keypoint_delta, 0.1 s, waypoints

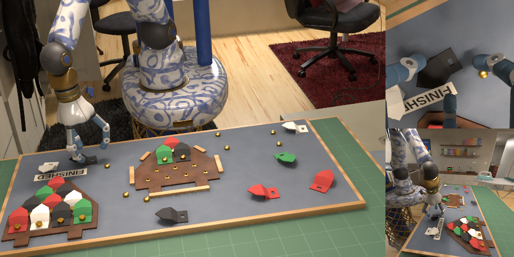R -321 654 1103, 10 99 2, 69 -6 -72, 62, tips 0 -39 147, 33 19 146, -34 20 147. Base. Camera 707, -4 49 87, 100 8 0

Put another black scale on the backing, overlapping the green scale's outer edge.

R500511500503500497497500503t500503500i498499500m503498500 B500500500
